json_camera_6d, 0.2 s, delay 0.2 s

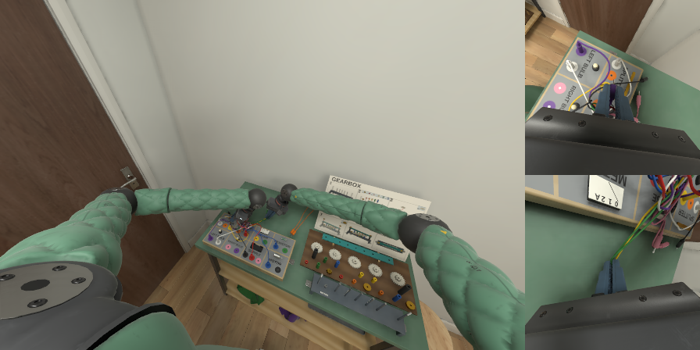R 31 231 979, -50 69 52, -87 -40 -30, 3. L -147 217 881, -58 55 60, 19 -62 76, 11. Camera 827, 0 -78 -63
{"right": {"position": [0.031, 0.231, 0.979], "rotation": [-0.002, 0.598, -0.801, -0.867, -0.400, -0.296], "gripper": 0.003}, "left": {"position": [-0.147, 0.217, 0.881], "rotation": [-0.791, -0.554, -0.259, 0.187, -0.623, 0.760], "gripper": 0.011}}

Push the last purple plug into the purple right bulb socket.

{"right": {"position": [0.031, 0.231, 0.979], "rotation": [-0.001, 0.599, -0.801, -0.867, -0.399, -0.297], "gripper": 0.000}, "left": {"position": [-0.148, 0.234, 0.858], "rotation": [-0.749, -0.391, -0.535, -0.218, -0.617, 0.756], "gripper": 0.000}}
